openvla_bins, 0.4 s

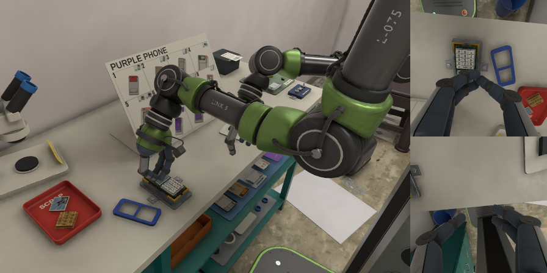R 97 23 841, -5 80 60, 63 -44 64, 46, tips 0 -32 145, 12 31 147, -12 31 146. L -123 96 748, -6 80 60, -64 43 -64, 0, tips 0 5 145, 12 -6 146, -12 -6 146. Base. Camera 612, 5 -80 -60

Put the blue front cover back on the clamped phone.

128 128 128 128 128 128 93 128 128 128 128 128 128 128 128 128 108 143 107 130 94 102 122 128 154 129 128 106 129 128 105 129 128 128 128
